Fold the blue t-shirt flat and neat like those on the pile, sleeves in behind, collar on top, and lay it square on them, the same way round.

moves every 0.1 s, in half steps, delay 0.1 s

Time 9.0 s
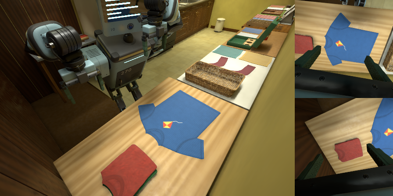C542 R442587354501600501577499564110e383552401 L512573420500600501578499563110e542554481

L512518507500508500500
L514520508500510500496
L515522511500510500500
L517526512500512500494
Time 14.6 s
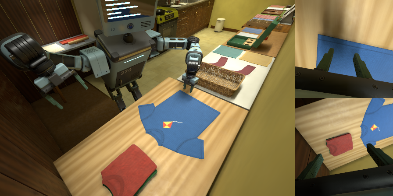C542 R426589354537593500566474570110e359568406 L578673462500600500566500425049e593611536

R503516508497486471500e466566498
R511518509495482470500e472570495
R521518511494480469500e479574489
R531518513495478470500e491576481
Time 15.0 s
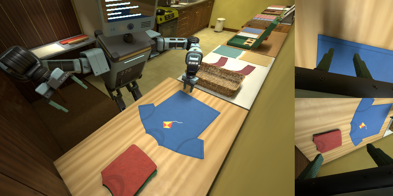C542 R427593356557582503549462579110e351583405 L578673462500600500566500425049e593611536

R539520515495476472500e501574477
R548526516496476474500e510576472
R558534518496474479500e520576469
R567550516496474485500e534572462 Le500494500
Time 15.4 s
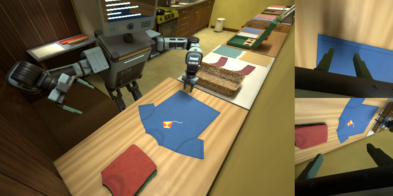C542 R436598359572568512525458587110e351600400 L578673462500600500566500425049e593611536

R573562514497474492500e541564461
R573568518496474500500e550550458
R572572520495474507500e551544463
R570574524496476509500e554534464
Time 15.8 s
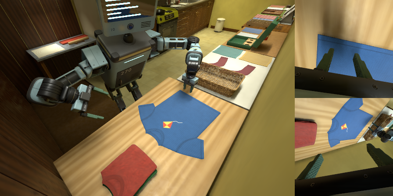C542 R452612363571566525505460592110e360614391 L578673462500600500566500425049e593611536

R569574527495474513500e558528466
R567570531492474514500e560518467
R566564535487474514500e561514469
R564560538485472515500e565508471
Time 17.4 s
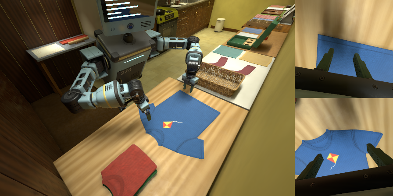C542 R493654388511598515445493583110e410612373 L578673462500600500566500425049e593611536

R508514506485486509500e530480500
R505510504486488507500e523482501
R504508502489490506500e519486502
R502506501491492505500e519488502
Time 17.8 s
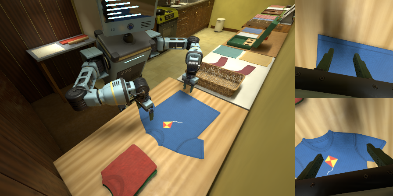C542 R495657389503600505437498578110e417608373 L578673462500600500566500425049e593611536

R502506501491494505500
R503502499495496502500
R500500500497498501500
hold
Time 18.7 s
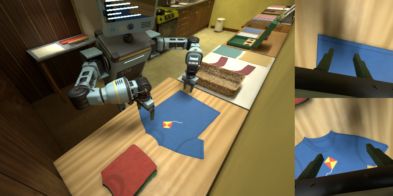C542 R495659389500600500434500575105e420606373 L578674462500600500566500425049e593611536

R500536500500500500491e500510500 L500514500
R498540499 L501516503
R498542499500500500489 L501518503
R498548499 L500520500
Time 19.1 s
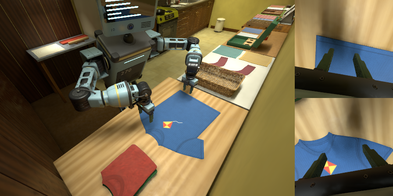C542 R495667389500600500434500575090e420609373 L578677462500600500566500425049e593612536

R500550500500500500487 L500522500
R500550500 L501524503
R501544498500500500487 L501522503
R500538500 L499520502
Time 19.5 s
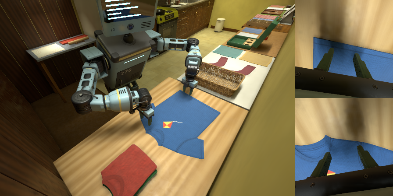C542 R495678389500600500434500575066e420615373 L578682462500600500566500425049e593615536

R498534499500500500497 L500518500
R498528499 L500516500
R500520500 L500514500
R500514500 L500512500
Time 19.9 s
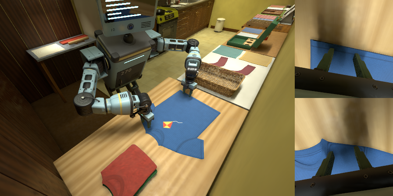C542 R495685389500600500434500575050e420619373 L578686462500600500566500425049e593616536

R500510500 L500510500
R500508500 L500508500
R500510500 L500510500
hold
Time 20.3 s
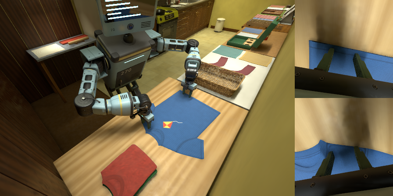C542 R495687389500600500434500575050e420620374 L578687462500600500566500425049e593617536

R500512500500500500500e500498500 L500512500
hold
hold
hold
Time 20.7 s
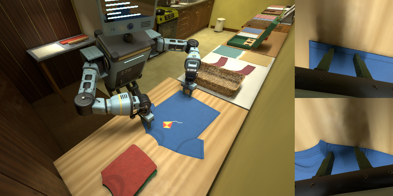C542 R495687389500600500434500575050e420619374 L578687462500600500566500425049e593617536

R500510500500500500494 L500510500500500500495
R500508500500500500490 L500508500500500500490
hold
R499508497499500502493 L502508501499500502494
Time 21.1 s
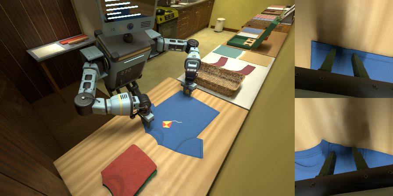C542 R495687389500600500434500575040e420619374 L578687462500600500566500425040e593617536

hold
R498508499500500500495 L502508501500500500495
hold
R498508499499500502495 L502508501502500501495
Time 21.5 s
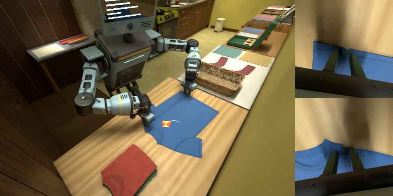C542 R495687389500600500434500575029e420619374 L578687462500600499566500425030e593617536

hold
R501508498500500500495 L502508501500500500494
hold
R498508499499500502494 L499508502500500500495
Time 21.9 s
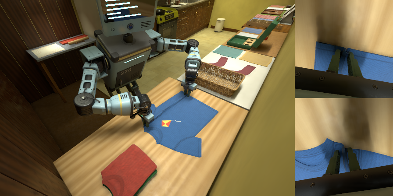C542 R495687389501600500434500575020e420619374 L578687462500600500566500425020e593617536

hold
R498508499500500500496 L502508501502500501495
hold
hold
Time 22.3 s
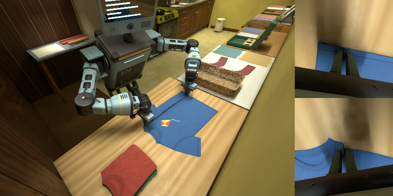C542 R495687389501600500434501575011e420619374 L578687462500600500566500425011e593617536

R498508499501502503495 L502508501500500500495
R498508499501502503495 L500508500500500500495
hold
hold
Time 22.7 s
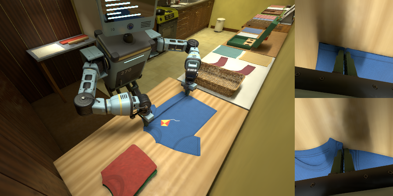C542 R495687389500600500434500575004e420619374 L578687462500600500566500425005e593617536

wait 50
R498500499 L502502501
R498494499498500499500 L502494501498500499500
R501488498 L500488500
R501480498498498499500 L499482502499498497500
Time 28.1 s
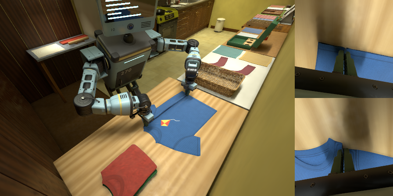C542 R495686389501600499434501575004e420619373 L578686462500600499566499425004e593617536

R500476500498498499500 L499476502499498497500
R501474498497500497500 L499474502
R501470498497500497500 L499470502496500498500
R501464498496498498500 L499464502495498496500
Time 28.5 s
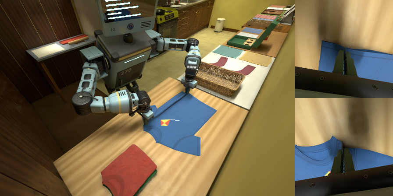C542 R495681389503600498434503575004e419617373 L578681463502600498567497425004e593615538

R501458498496498498500 L498458504495498496500
R502454496495498496500 L498454504497498497500
R503448497494498493500e492468499 L499446502495498496500e501474509
R503444497494498493500 L498442504494498493500e500472515
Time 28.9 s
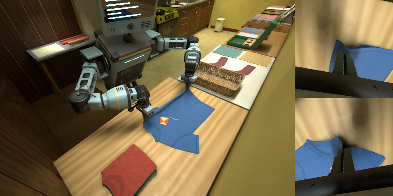C542 R495671388505600494433508573004e418613373 L577671463505600494568492427004e593612540

R503436497493498495500 L496438505494498493500e500474515
R502432494492496494500 L493434506492498492500
R502428494492496492500 L493428506492496492500
R501424494491496492500 L491424507491494492500
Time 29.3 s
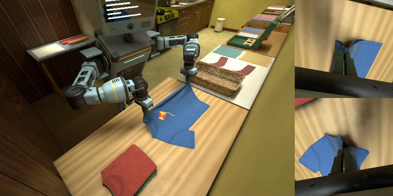C542 R496656387511599489431516571004e416605373 L576656464511599489568484429004e593606543

R501422494491496492500 L486422507491496492500
R500422496491496490500 L483420508491496490500
R498420495489494489500e483462504 L483420508491494490500e494462504
R496420494489494489500e482460506 L481420509489494489500e497474501
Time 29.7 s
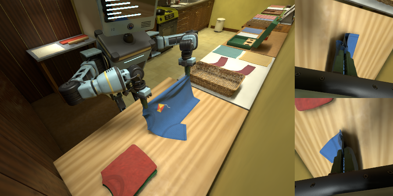C542 R496639386519597482431526567004e413598373 L573639466519597482569474433004e592600545

R496422494489494489500 L480420511489494489500e495466502
R496424494489494489500 L478424510491494490500
R496426494489494489500 L476426509491494490500
R496430494489494489500 L476432509491494490500
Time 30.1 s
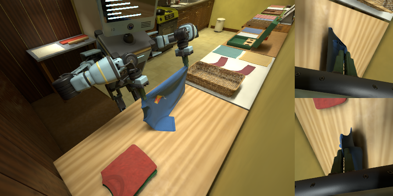C542 R495621385528593476430537561004e410591374 L569621468528593476570463438004e591592546

R496436494491494490500 L478436510491494490500
R496440494491494490500 L478440510491494490500
R495446496493494491500e484480506 L481446509493494491500
R497452497493496491500e484480506 L481452509495494491500
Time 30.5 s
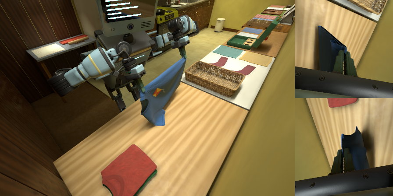C542 R494607384536589471431546555004e406586375 L564607471536589471569454445004e590585543

R497458497492496492500 L482458507495494491500
R497464497494496493500 L484464506494496493500
R497468497496496494500 L487468505496498494500
R497472497496498494500 L490474504498498495500
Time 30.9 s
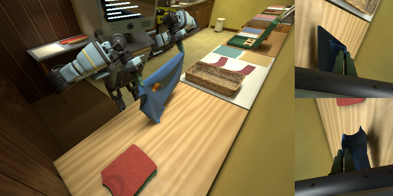C542 R493598383542585468432553551004e404583377 L560598472542585468568447449004e588578541

R499478497496498494500 L490478502497498497500
R498480499 L492480503497496497500
R498482499497498497500 L492482503497496497500e491480501
R498486499 L492486503497498497500
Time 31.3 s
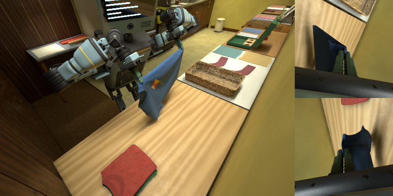C542 R493593383546583467433556549004e402582377 L558593473545583468568444452004e586575539

R498492499 L497492503
hold
hold
L500500500
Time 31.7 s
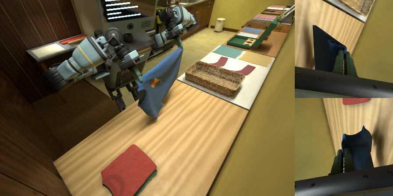C542 R492592383546582467433557548004e402582377 L557592474547582467567443453004e585573540

hold
hold
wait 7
R506500496 L506500496
R510500491 L512500492
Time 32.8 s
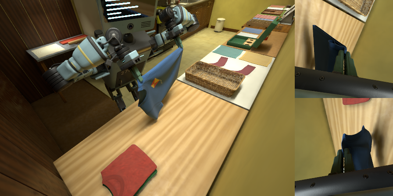C542 R493592383546582467433557548004e402582377 L557592473547582467567443453004e585573540

R514500488 L517502492
R516500487 L517502490502500501500
R520502484501500503500 L521502487
R521504481 L523504486
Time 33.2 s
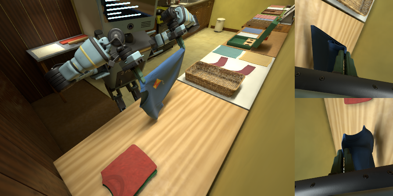C542 R496592380546582467433557548004e404582377 L561592471546583468568444452004e586574540

R525506478 L529506484501500503500
R527508477502500501500e520498500 L532506481
R533510475501500503500e523494501 L535508478502500501500
R535512474501500503500e529500499 L536514476502500501500
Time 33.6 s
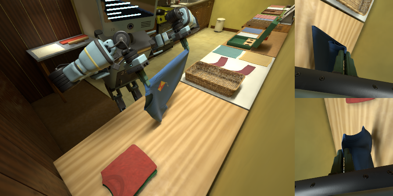C542 R502594375545584468432555549004e409582377 L567593467545584468568445452004e587577539

R538520473501500503500 L540522473501500503500
R539530471501500503500 L542530472501500503500
R541542470501500503500 L543540471501500503500
R541548470501500503500 L543548471501500503500
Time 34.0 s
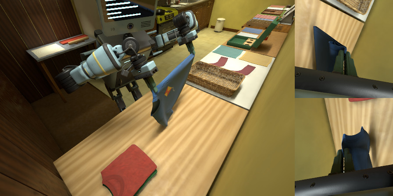C542 R510599369543585470431552549004e416583376 L576599461543585470569448451004e589581539

R542556468501500503500 L543556471503500503500
R544558469503500503500 L543560471
R544558469503500503500 L544558469501500503500
R544556469501500503500 L546556469503500503500e505522493
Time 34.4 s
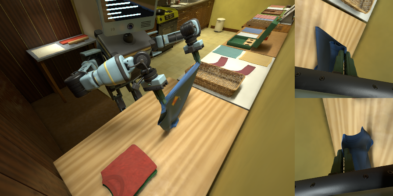C542 R520611362540587472429549550004e424589375 L585612454541587471571450450004e591588537

R544552469502500505500e541514505 L546552469503500503500e503518488
R542548468502500505500 L543550471503500503500e503516484
R540544472503500503500 L540546472502500505500
R538544473502500505500 L538544473504500506500
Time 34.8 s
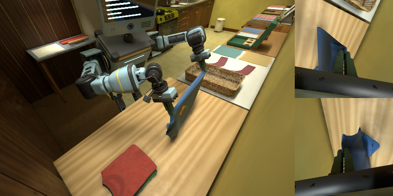C542 R530623355537589474427546551004e433593377 L595623448537589474572454448004e592593535

R533538475502500505500 L534538476
R529534478503500503500 L531534478503500503500
R526530481503502503500 L526530481503500503500
R525526482 L523528482503500503500
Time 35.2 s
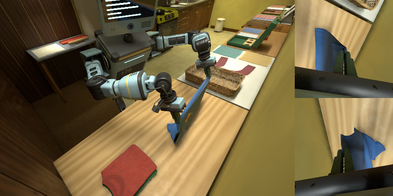C542 R537632350534591476426542553004e443597379 L603632442534591476574458447004e592596531

R522522485501500503500 L521524487503498503500
R516520487500500504500 L518520488
R514516488501500503500 L515514491501500503500
R510512491501500503500 L512512492
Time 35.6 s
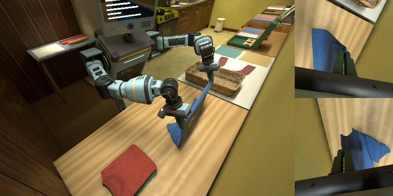C542 R541637347532592477425539553004e451599382 L607637439532592478575461447004e592598527

R509510493 L509512493
R508508492 L509510495
R506506496 L503504497502500501500
L501500498
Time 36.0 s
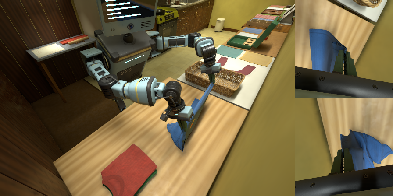C542 R543639345531593478425538554004e455600385 L609639438531593478575462446004e592600526

L500500500500500500500
R498498499
hold
hold
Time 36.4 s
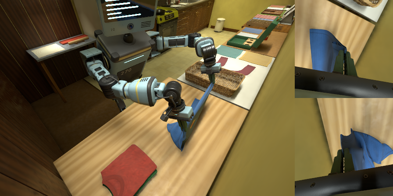C542 R544639345531593478425538554004e455600385 L609639438531593478576463446004e592600525

hold
hold
hold
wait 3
R503500497 L502498501498498499500
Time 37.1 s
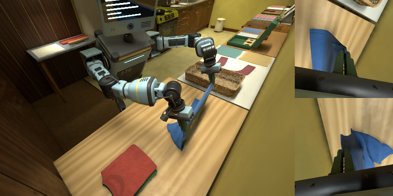C542 R544639345531593478425538554004e455600385 L609639438531593478576463446004e592600525

R509498493499498497500 L503498499497498497500
R515498491496496494500 L503498497496496494500
R516498487494496493500 L503498497496496494500
R520498484494494493500 L503496497497496492500
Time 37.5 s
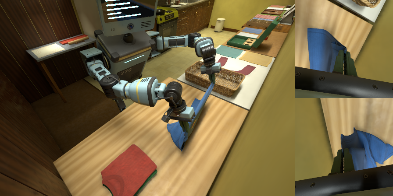C542 R546639344534591477425541552004e456600385 L610639437534591477576459449004e592600526

R522496483494494493500 L503496499495494491500
R522496485494494493500 L503496497495494491500
R519498486494496493500 L505498498496494494500
R515498489496496494500 L503500499496496494500
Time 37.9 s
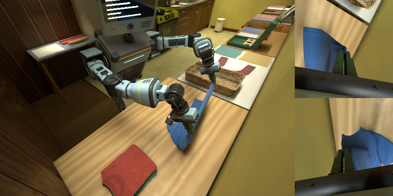C542 R551638341540588475425547546004e460601387 L610638437540588475575453453004e592600526

R512498492498498495500 L501500498
L500498500499498497500
R501500498498500499500
hold
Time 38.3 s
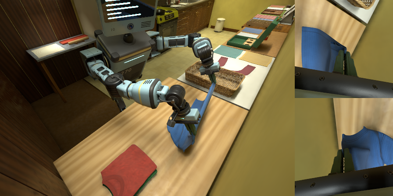C542 R553638339543587474426550545004e461601389 L611638436543587474574450456004e592600526

hold
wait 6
R497502503 L499504502
R491508505 L496510505
R489512506 L493512506500502500500e500498504
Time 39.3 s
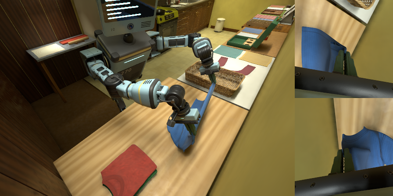C542 R552638339543587474426550545004e460601388 L611638436543587474574450456004e592600526

R489512506 L493512506
R488512508499502497500 L493512506
R485516509 L492516508501500498500
R485516511e472502484 L490516509499502497500
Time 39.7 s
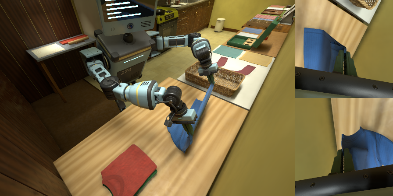C542 R550641341543586473427551545004e455603384 L609641438543586474574450455004e593601528

R484518513 L487518510
R481520514500502500500 L487520510
R478526515499502497500 L485524511498502499500
R477526514 L481526514499502497500
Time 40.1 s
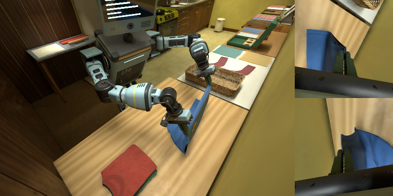C542 R546645344543586473427551546004e449605381 L606645440544586473573449455004e593602530

R475528518499500497500 L480528516499500497500
R474530519497502497500 L480530516499500497500
R472532519497502497500 L478532517497502497500
R470534520498500495500 L474534519498502495500
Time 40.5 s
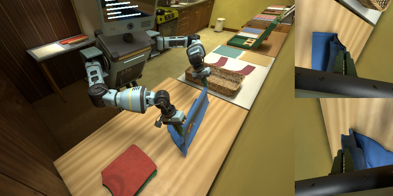C542 R541651347545584471429554545004e440608377 L602651443545585471571447455004e593605533

R472534521498500495500 L472534519498500495500
R469536522498500495500 L472536519498500495500
R469538522498500495500e462512492 L474536519496502494500e503510514
R469538522498502495500 L472538521496502494500
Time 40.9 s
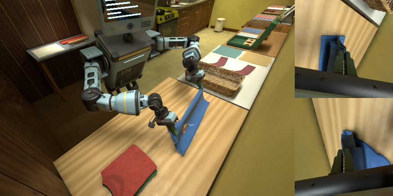C542 R534658352548582469432558545004e431613375 L596659447548582469569443455004e593609537

R471536522496502494500 L472536521495500496500
R471538522495500496500 L472538519497500497500
R472536521496500494500 L472536519498500495500
R474534521498500495500 L475534518496500494500
